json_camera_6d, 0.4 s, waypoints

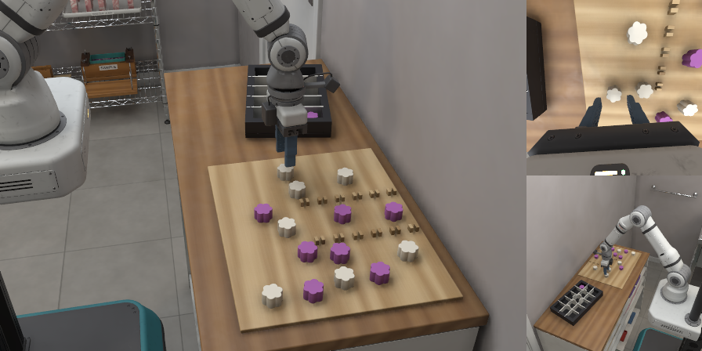R 45 -45 1207, 1 82 58, 28 55 -79, 46. Base. Camera 723, -1 -82 -57
{"arm": {"position": [0.045, -0.045, 1.207], "rotation": [0.961, -0.166, 0.223, 0.277, 0.551, -0.787], "gripper": 0.046}, "base": [0.000, 0.000, 0.000]}

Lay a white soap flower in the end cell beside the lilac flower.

{"arm": {"position": [0.045, -0.024, 1.221], "rotation": [0.963, -0.160, 0.216, 0.269, 0.552, -0.789], "gripper": 0.046}, "base": [0.000, 0.000, 0.000]}
